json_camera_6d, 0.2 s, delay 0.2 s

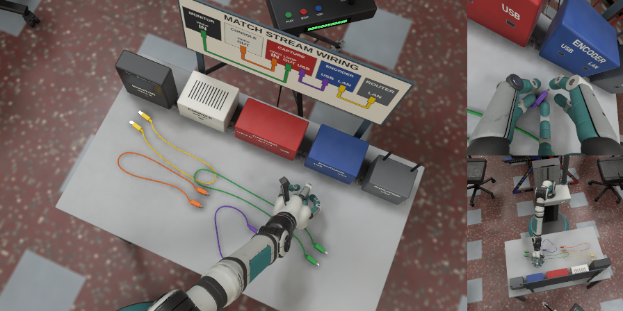R 196 113 1398, 41 -37 83, 67 74 0, 35, tips 0 -26 147, 24 -8 146, 15 21 146, -15 21 147, -24 -8 147. Base. Camera 1403, 0 -30 -95
{"arm": {"position": [0.196, 0.113, 1.398], "rotation": [0.620, -0.556, -0.554, 0.670, 0.743, 0.005], "gripper": 0.035, "thumb": [0.000, -0.026, 0.147], "index": [0.024, -0.008, 0.146], "middle": [0.015, 0.021, 0.146], "ring": [-0.015, 0.021, 0.147], "little": [-0.024, -0.008, 0.147]}, "base": [0.000, 0.000, 0.000]}

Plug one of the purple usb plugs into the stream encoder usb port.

{"arm": {"position": [0.194, 0.115, 1.405], "rotation": [0.605, -0.544, -0.581, 0.675, 0.738, 0.012], "gripper": 0.031, "thumb": [0.000, -0.022, 0.147], "index": [0.022, -0.007, 0.146], "middle": [0.014, 0.018, 0.146], "ring": [-0.014, 0.019, 0.147], "little": [-0.023, -0.007, 0.147]}, "base": [0.000, 0.000, 0.000]}
